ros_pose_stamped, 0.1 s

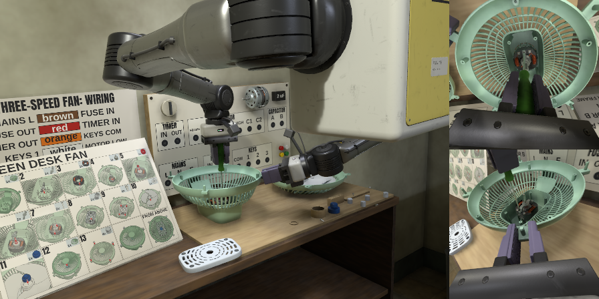R 435 -139 133, 74 62 -26, 64 -76 0, 16. L 522 -40 189, 0 0 -100, 41 91 0, 19. Base. Camera -314 591 431, 77 -60 -20, -62 -78 -6
right_pose: {position: {x: 0.4350, y: -0.1390, z: 0.1326}, orientation: {x: -0.747, y: -0.272, z: -0.570, w: 0.209}}
right_gripper: {position: 0.0157}
left_pose: {position: {x: 0.5218, y: -0.0405, z: 0.1894}, orientation: {x: -0.212, y: -0.977, z: 0.001, w: 0.001}}
left_gripper: {position: 0.0194}
base: {forward: 0.0000, left: 0.0000, turn_left: 0.000}

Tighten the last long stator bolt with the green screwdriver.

right_pose: {position: {x: 0.4348, y: -0.1388, z: 0.1326}, orientation: {x: -0.746, y: -0.273, z: -0.570, w: 0.209}}
right_gripper: {position: 0.0089}
left_pose: {position: {x: 0.5218, y: -0.0415, z: 0.1904}, orientation: {x: 0.048, y: -0.999, z: 0.001, w: 0.001}}
left_gripper: {position: 0.0118}
